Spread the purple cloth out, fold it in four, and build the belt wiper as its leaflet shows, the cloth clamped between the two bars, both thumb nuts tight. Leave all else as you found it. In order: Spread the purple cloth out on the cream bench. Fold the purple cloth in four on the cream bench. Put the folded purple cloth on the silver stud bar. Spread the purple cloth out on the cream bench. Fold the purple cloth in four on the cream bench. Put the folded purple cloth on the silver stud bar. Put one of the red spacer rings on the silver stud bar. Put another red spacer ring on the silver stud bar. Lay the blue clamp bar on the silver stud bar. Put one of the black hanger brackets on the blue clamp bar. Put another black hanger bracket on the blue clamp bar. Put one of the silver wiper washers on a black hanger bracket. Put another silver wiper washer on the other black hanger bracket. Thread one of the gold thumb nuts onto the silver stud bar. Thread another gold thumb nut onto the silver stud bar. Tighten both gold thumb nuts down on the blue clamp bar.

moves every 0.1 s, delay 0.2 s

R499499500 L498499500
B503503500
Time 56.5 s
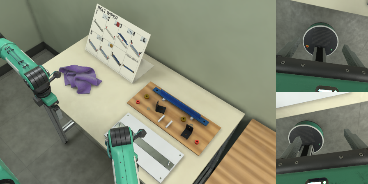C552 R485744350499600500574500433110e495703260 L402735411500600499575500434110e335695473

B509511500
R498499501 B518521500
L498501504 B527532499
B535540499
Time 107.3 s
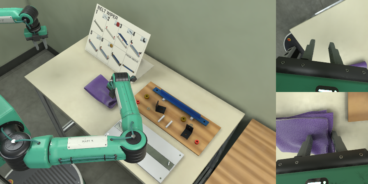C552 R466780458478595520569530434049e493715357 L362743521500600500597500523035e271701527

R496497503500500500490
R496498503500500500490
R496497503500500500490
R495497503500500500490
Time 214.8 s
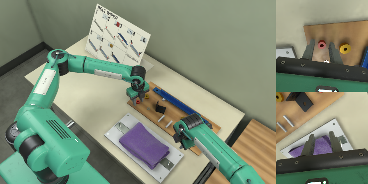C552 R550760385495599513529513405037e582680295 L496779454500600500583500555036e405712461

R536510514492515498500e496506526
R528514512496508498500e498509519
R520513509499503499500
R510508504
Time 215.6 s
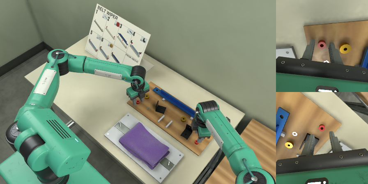C552 R568766393500600500506500400037e580682306 L496779454500600500583500555036e405712461

hold
R500510499 L499499499500500499464
R501521500
R501526500 L500499500500500500500
R501523500 L500497500
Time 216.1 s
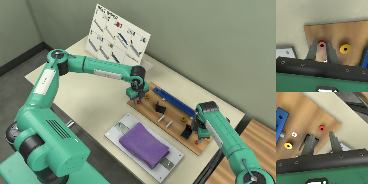C552 R569772393500600500506500400037e580685307 L496779454501600500583499555019e404712461

R500519499500500500500 L500489499
R499514498 L499479499
R499507499 L499466499
L499457499
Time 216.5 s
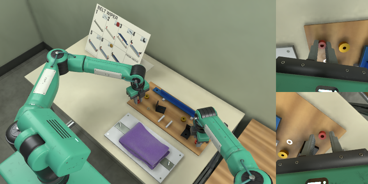C552 R569779393500600500506500400037e581689308 L496774454500600500583500555019e404711461

L497454495500499500500e501477499
Re499500503 L494459489500497500500
L487472479500495500500
R499499499 L481484469500493500500
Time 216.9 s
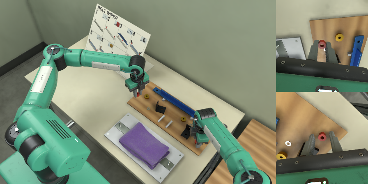C552 R569779393500600500506500400037e581690309 L495756451501600500582499557019e403702461

L476494459500491500500
L473497454500490500500
L473499453499490501500
L475500456499490501500
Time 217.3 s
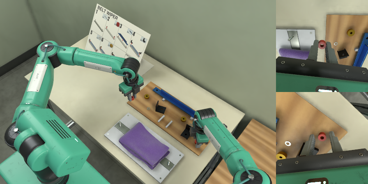C552 R569780393500600500506500400037e581689309 L487754437501600501575499566019e397700461

L478503461499492500500
L481506467499495500500
L485509475499497500500e500503500
L490511481e502502500
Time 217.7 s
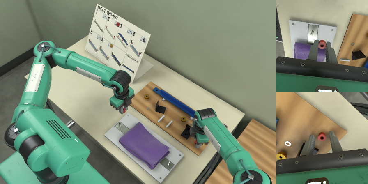C552 R569780393500600500506500400037e581689309 L478755420501600500567500574019e395700461

L494507489
hold
hold
hold
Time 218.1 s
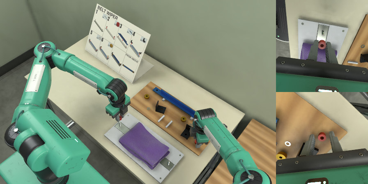C552 R569780393500600500506500400037e581689309 L475759416500600500566500575019e395701461

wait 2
R500499499500500500463 L499508502
L497517504
L497520503
R499497500 L498517502
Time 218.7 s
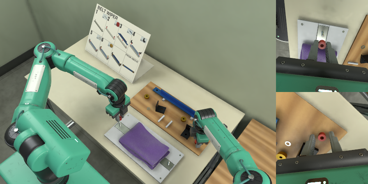C552 R569780393500600500506500400019e581689309 L475762416500600500566500575019e394703461

R499489500 L499513501
R499478499 L499510499
R500465499 L499509499
R499456498e496479495 L499511499
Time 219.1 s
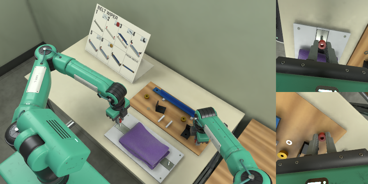C552 R569775393500600500506500400019e581687308 L475768417500600500566500575019e394706461

R495454496500504500500 L499516499
R488459492499508499500 L499520499
R478473484499515500500 L499518499
R469485476500521500500 L500513499
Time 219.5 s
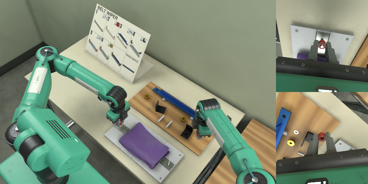C552 R566756391501600500498500400019e579678304 L474776417500600500566500575019e394710461

R461495469500527500500e498484484 L500506499
R456497466500530500500e496483486
R455499467500530501500e495484489
R457500469500528501500
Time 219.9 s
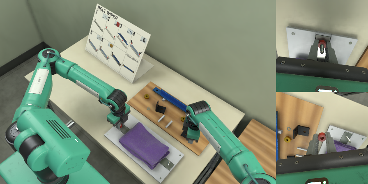C552 R552754380501600500466500406019e578671297 L475778417500600500566500575019e394711461

R464503473500523500500
R470507477500516500500
R476510482500509501500
R482510487500504501500
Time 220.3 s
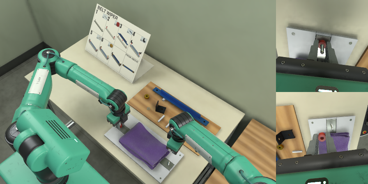C552 R537756369501600500437501423019e577666294 L475778417500600500566500575019e394712461

R490506492
hold
hold
hold
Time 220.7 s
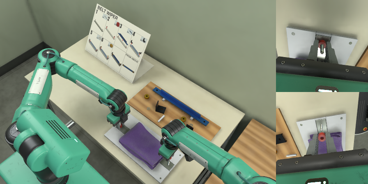C552 R532759365500600500434500425019e577667294 L475778417500600500566500575019e394712461

hold
hold
R499500500
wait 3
R500508499e500501505 L499500499500500500513
R501516499 L499498499
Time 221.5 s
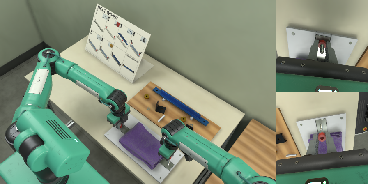C552 R532759366500600500434500425019e577667295 L475778417500600500566500575019e394712461

R501519499 L499489500
R501517500 L500477500
R500513499 L500464499e501480499
R500510499 L501457500501500500514
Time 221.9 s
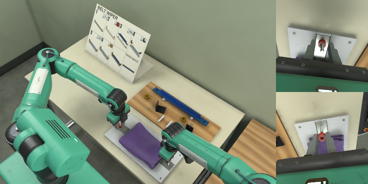C552 R533766366500600500434500425019e578669297 L474774417500600500566500575032e394709461

R499510499 L505458505
R499512499 L511466511
R500517499e505516505 L520480520
R500520499e508524504 L527491528
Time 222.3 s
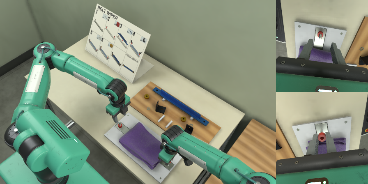C552 R533771366500600500434500425019e578672299 L477758419501600500566499575046e394701461

R499518499e507522504 L535497535
R499512499 L540498540
R499506499 L541498542
L541497543501500500500
